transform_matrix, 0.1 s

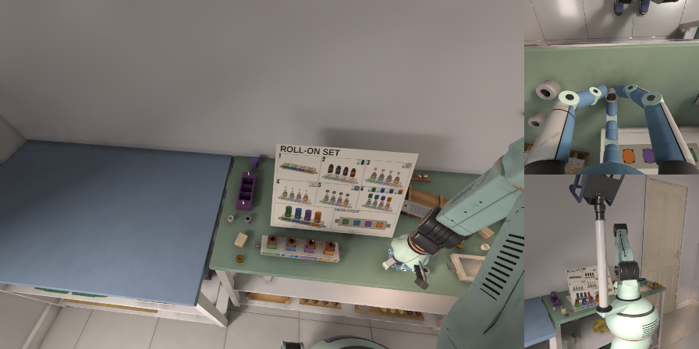R 318 -166 820, -1 0 -100, 52 85 0, 17, tips 0 -16 147, 14 8 147, -15 9 147. Base. Camera 44 218 1562, 62 7 -78, 11 -99 0
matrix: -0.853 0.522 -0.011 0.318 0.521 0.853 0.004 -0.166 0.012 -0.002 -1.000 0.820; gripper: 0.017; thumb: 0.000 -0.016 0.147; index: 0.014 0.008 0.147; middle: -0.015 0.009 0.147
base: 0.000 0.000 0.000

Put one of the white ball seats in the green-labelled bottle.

matrix: -0.853 0.522 -0.012 0.318 0.522 0.853 0.004 -0.166 0.012 -0.002 -1.000 0.820; gripper: 0.001; thumb: 0.000 -0.012 0.145; index: 0.008 0.004 0.144; middle: -0.009 0.006 0.144
